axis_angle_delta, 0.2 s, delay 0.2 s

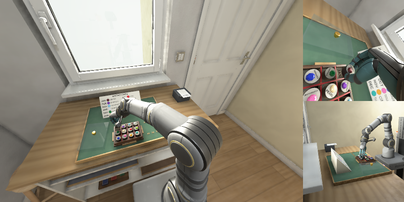R 449 222 84, 2 2 -100, 70 71 2, 21, tips 13 22 104, 18 57 105, 3 54 105. Base. Camera 22 135 569, 75 -22 -63, -28 -96 0

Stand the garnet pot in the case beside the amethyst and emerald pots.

position: -0.1 0.4 -1.2; rotation: 0.95 -0.14 0.29 0.2; gripper: 0.6; thumb: 0.1 1.5 -0.4; index: -0.1 -1.0 -0.3; middle: 0.0 -0.5 -0.2
base: 0.0 0.0 0.0
